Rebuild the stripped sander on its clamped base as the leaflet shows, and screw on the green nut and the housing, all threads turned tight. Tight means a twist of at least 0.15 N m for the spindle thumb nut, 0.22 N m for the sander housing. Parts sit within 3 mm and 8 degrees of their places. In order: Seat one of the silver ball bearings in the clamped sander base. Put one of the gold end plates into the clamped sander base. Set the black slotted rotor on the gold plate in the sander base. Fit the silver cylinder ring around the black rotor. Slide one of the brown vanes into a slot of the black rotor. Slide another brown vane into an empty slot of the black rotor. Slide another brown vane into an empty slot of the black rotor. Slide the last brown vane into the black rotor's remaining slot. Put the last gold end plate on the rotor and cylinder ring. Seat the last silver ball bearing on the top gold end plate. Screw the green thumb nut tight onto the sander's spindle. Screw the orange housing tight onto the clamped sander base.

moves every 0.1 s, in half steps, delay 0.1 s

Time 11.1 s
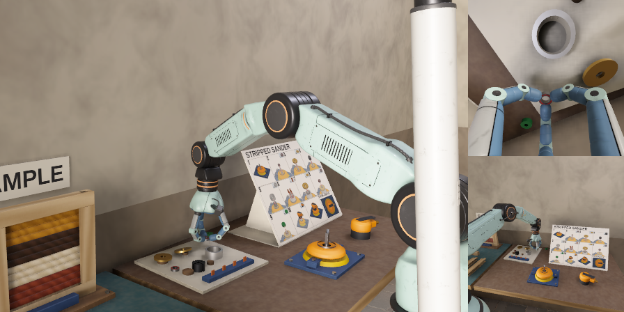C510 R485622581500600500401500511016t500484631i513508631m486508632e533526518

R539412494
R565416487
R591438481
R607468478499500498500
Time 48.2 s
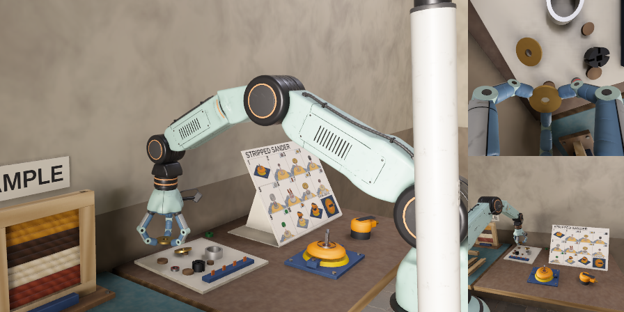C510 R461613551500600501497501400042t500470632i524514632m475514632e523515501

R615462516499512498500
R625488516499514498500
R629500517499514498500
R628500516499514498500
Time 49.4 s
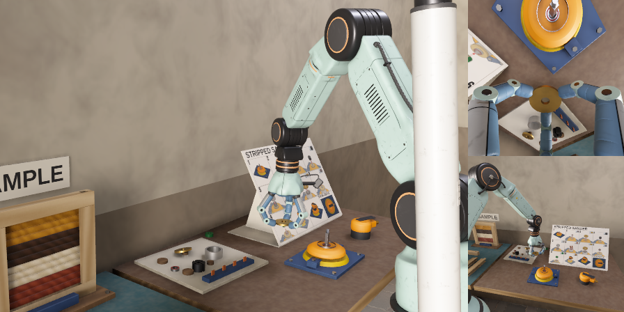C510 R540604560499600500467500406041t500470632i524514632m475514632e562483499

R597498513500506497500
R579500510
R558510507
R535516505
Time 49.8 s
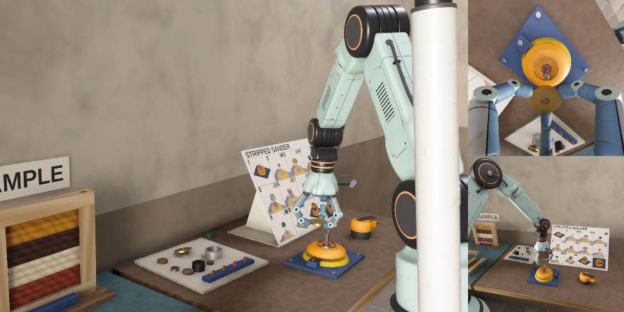C510 R562604563500600500463500407041t500470632i524514632m475514632e571481500

R517512504
hold
hold
hold
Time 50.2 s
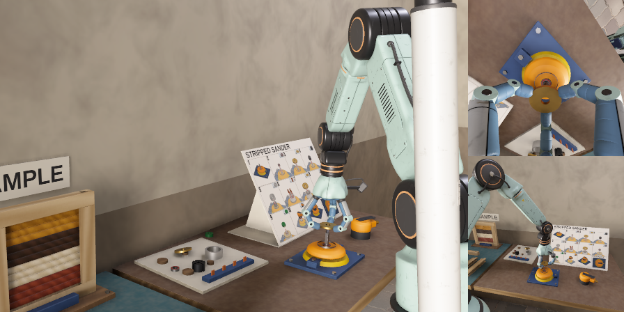C510 R567607564500600500463500407041t500470632i524514632m475514632e573482502

R500498500500502500500
hold
hold
hold
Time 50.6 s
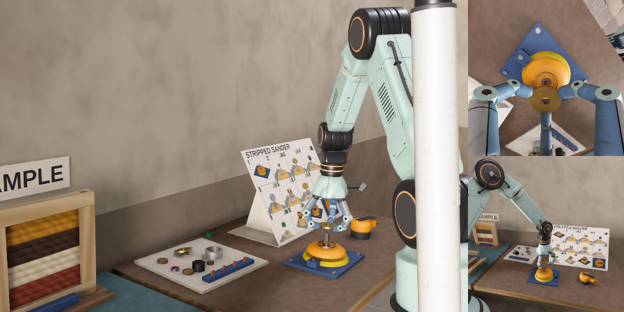C510 R567607564500600500462500407041t500470632i524514632m475514632e573482502

R499502498m507495497
R499508498501500502500
R502510499
R502510499
R500510500
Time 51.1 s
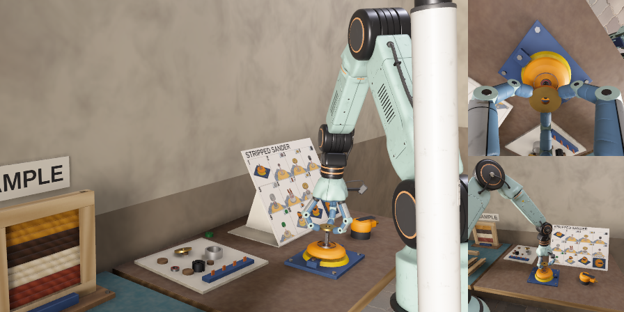C510 R567608563500600500462500407041t500470632i524514632m475514632e573483503

R500510500
R500510500
R500510500
R500510500
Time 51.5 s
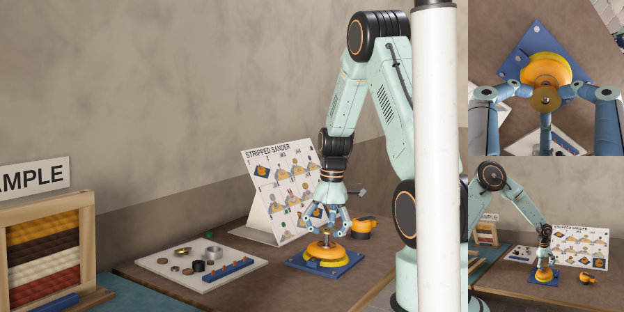C510 R567610563500600500462500407041t500470632i524514632m475514632e572484504

R500510500
R500510500
R500510500
R500510500
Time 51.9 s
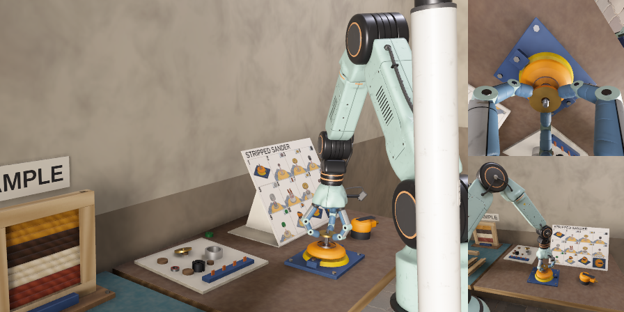C510 R567613563500600500462500407041t500470632i524514632m475514632e572485505

R500510500
R500510500i494495496m507496496
R500510500
R500510500
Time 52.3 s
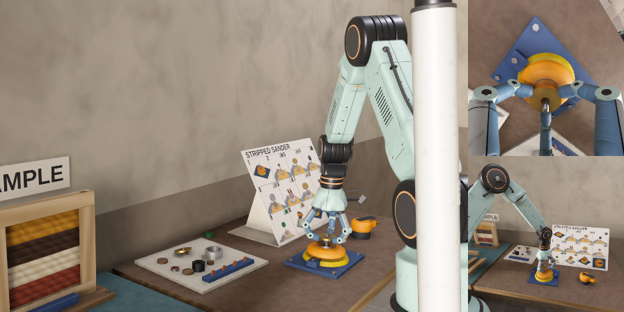C510 R567615563500600500462500407041t500470632i524514631m475514632e572486507

R500510500
R500510500
R500510500
R500508500
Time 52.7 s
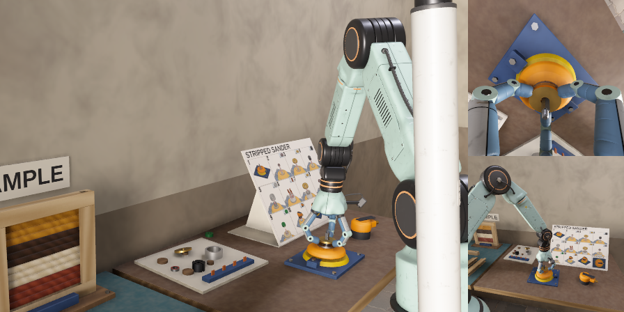C510 R567617563500600500462500407041t500470632i525513631m475514632e572487508

R500504500
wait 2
Rt500503499i496498499m503498499
Rt500501500i499500500m501500500
Rt500498500i502501500m498501500
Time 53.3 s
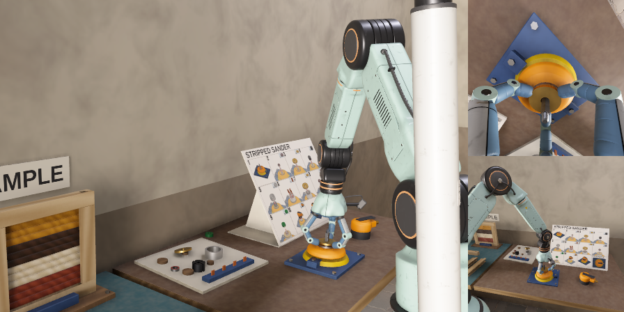C510 R567618563500600500462500407042t500470632i525513631m475514632e571487509

Rt500496502i504502502m497502502
Rt500496501i503501502
Rt500498501m498501502
Ri501501501m498501501
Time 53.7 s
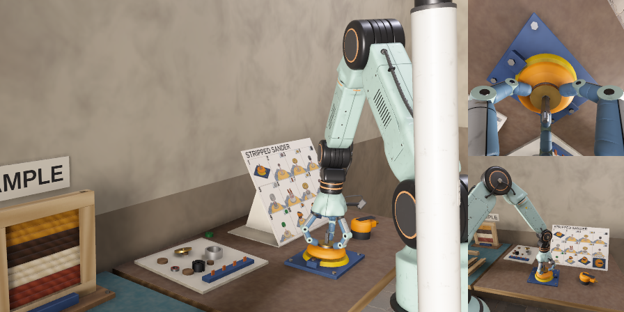C510 R567618563500600500462500407048t500466634i528515633m473516633e572487509

Ri501501501
R500500500m499501501
R500498500t500499501i501501501m499501501
R500486500i501501501
R500468500t500500501
R496446498
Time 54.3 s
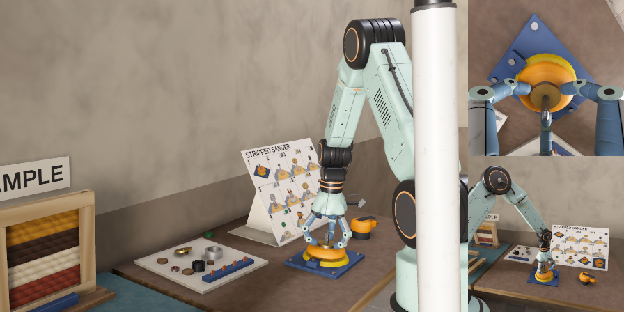C510 R567617563500600500462500407052t500465635i529516635m471517635e572487508

R492424496
R465434490500502500500
R424472477500508500500
R395504468500514500500
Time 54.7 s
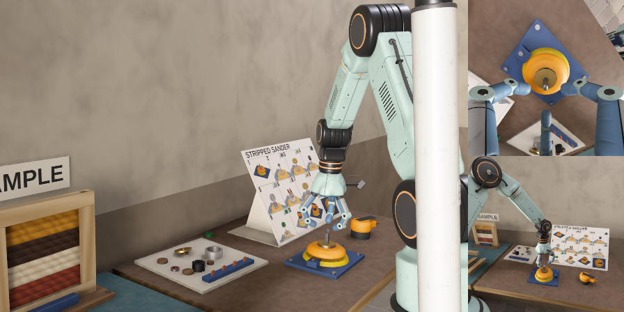C510 R564603562500600501462501408052t500465635i529516635m471517635e572480499

R384516464500518500500
R385518465498520501500
R384520464498522501500
R385520465498522501500
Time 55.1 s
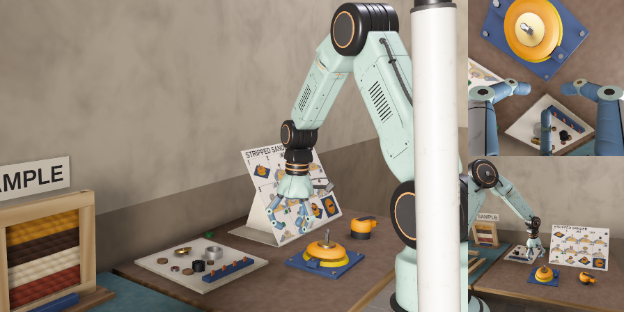C510 R540605555500600501450501413052t500465635i529516635m471517635e562482497

R387520464498522501500
R385518465500522503500
R388520466500522503500
R392522467500522503500
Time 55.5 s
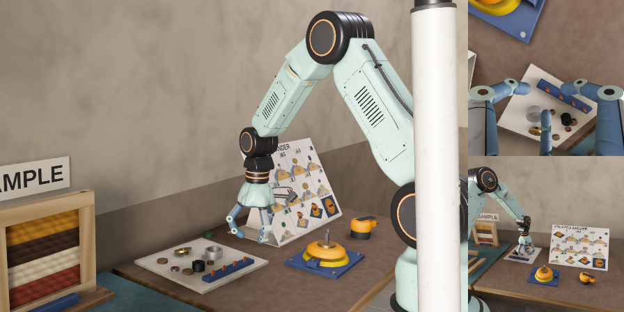C510 R515610548501600500436501423052t500465635i529516635m471517635e550486496

R399524470498518501500
R410526473498514501500
R427526478501510502500
R443522482501506502500
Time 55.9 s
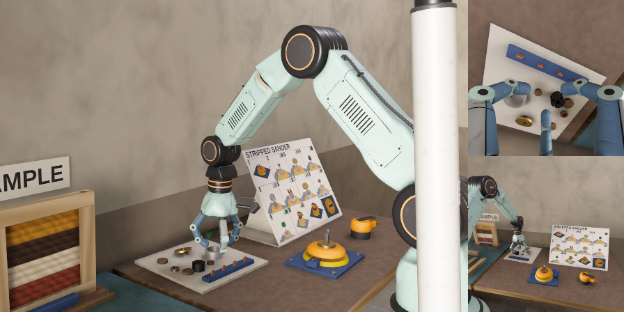C510 R492615541501600500426500432052t500465635i529516635m471517635e538494496

R457518486
R472514492
hold
hold
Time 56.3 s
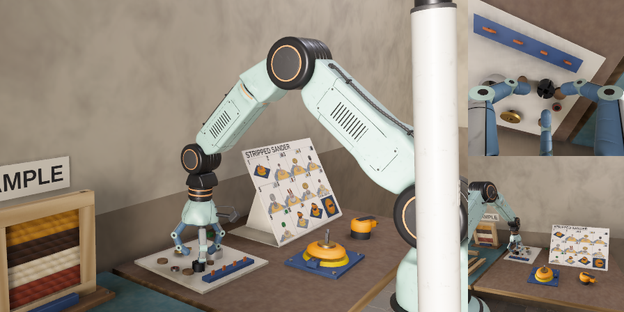C510 R483619538501600500424501434052t500465635i529516635m471517635e532499495

hold
hold
hold
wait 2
R501506502500518500500t500506497i496498498m504498498
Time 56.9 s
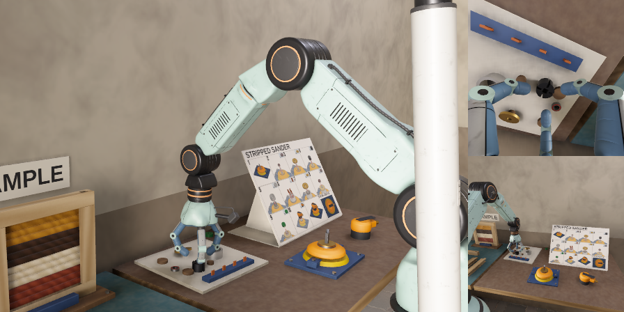C510 R482619538500600500425500434052t500465635i529516635m471517635e532499495

R501514502500532500500
R501522502500522500500t500502499i500501500m500499500
R501528502500508500500t500500499i498499498m502499498
R500526500t500501500i498499499m501499499
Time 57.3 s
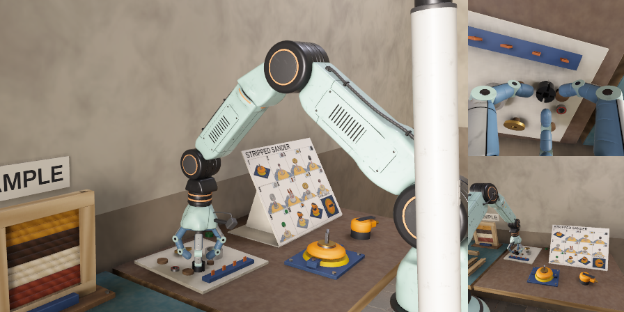C510 R483623538500600500416500447045t500470633i527515634m473515634e531500496

R500518500t500499501i496498498m504498498
Rt500501500i494496497m506496497
R500502500i500500501m501500500
Ri502501501m499501501
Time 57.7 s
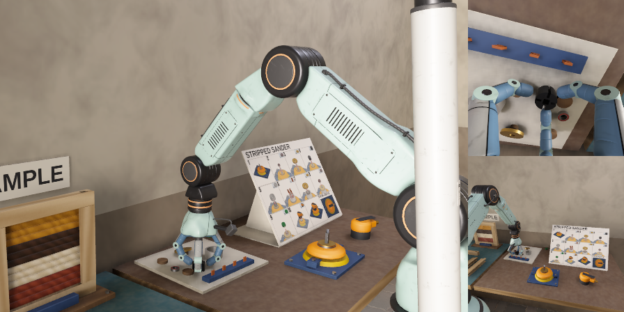C510 R483626538500600500415500447038t500470633i522513631m478513631e530503497

hold
Rt500506500i496498501m503498501
Ri496498500
Rt500505500i496498500m504497500
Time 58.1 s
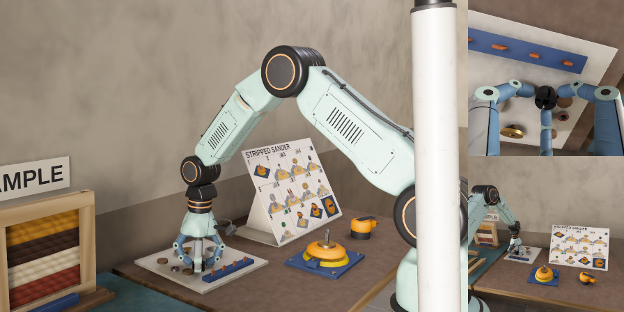C510 R483626538500600500415500447037t500473633i523513633m477513633e530503497

Rt500504500i495497500m504497500
Rm505497500
Rt500499499i499499499m501500499
Rt500501498i496498497m505498497
Rt500505496i491495494m509495494
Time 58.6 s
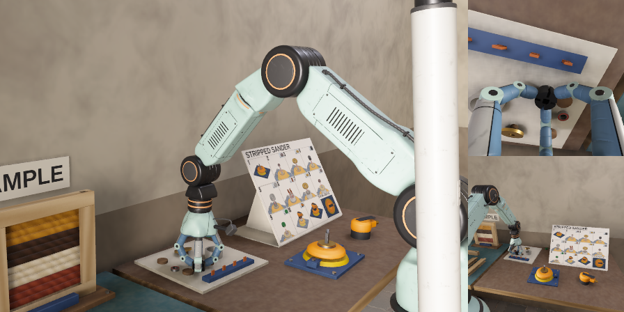C510 R483626538500600500415500447029t500477633i520511634m480511634e530503497

R500496500t500507496i489494493m511494493
R500478500
R502456499i490495494
R507432502
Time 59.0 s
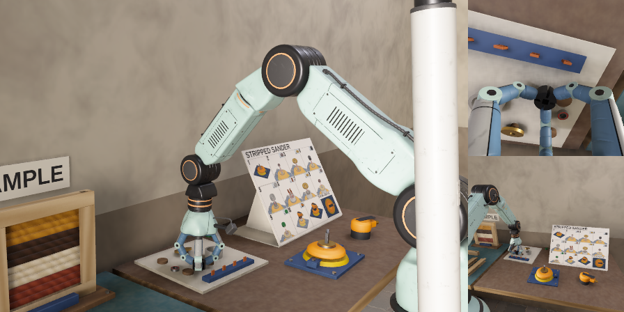C510 R483624538500600500415500447027t500477632i519510632m482510632e531502497

R517414504
R546412514500498500500
R576422523500494500500
R601450530499492498500
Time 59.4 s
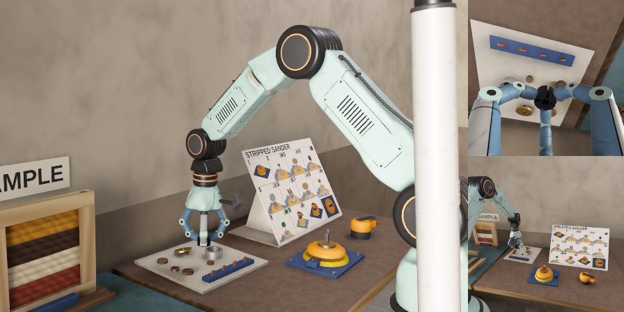C510 R487608540500600501416500446027t500477632i519510632m482510632e539492493

R612480534499492498500
R617496538499494498500
R617500538500494500500
R616500536500492500500
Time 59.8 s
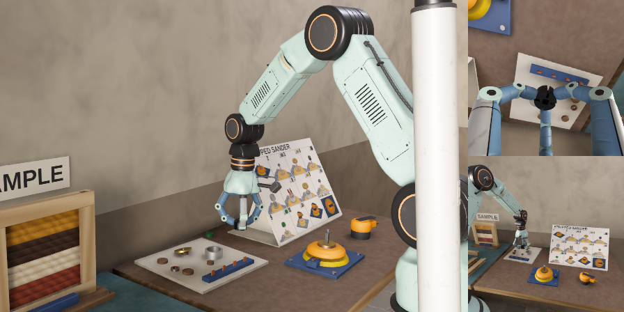C510 R511601547500600500419500442027t500477632i519510632m482510632e552483492

R616500536500492497500
R619500536500492497500
R616500536500494497500
R612500534502494499500
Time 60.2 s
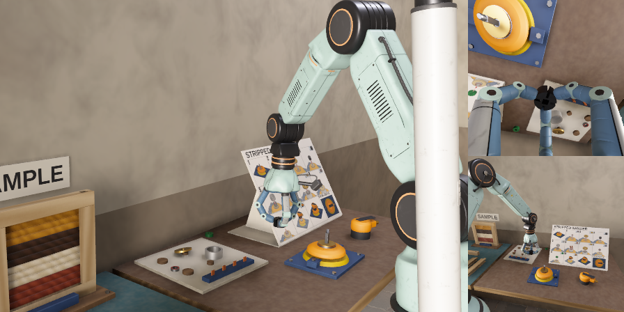C510 R537601554499600500422499437027t500477632i519510632m482510632e562480494

R602500532502494499500
R588498528
R570500522500498497500
R550508516
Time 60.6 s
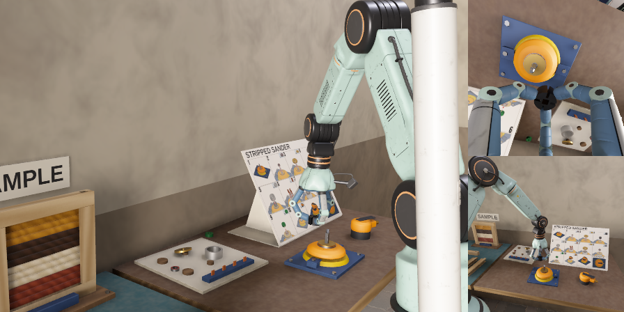C510 R559601561499600500425499434027t500477632i519510632m482510632e570480497

R530516511
R514512504
hold
R500498500
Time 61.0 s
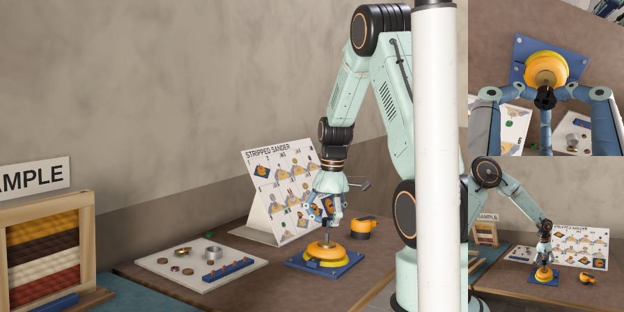C510 R567603563500600500425500434027t500477632i519510632m482510632e573481500

Rm509494494
hold
hold
hold
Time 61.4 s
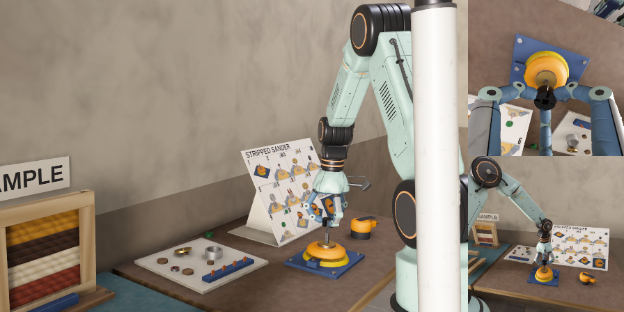C510 R567603564500600500425500434027t500477632i519510632m481509632e573481500

R500502500
R498508501
R497510503498500501500
R498510501
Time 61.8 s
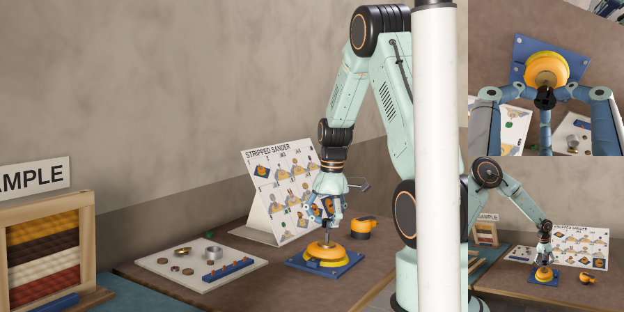C510 R567604564500600500425500434027t500477632i519510632m481509632e573481501

R500510500
R500510497
R499510498
R500512500
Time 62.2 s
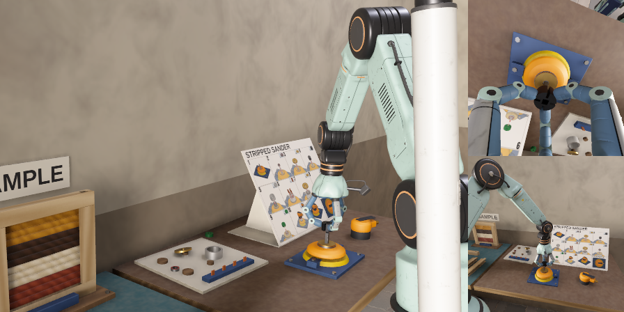C510 R567606563500600500425500434027t500477632i519510632m481509632e573482502

R501512502
R500512500
R500510500
R498510501
